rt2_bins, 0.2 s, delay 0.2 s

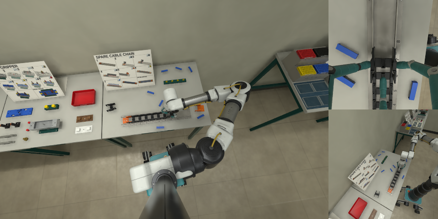R 379 -163 62, 0 0 -100, -79 61 0, 45, tips 0 -35 199, 29 19 200, -14 8 196. Base. Camera 33 -25 1095, 35 -10 -93, -28 -96 0

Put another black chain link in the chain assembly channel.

0 128 128 125 127 129 128 212 128 128 128 128 128 128 128 128 128 128 128 128
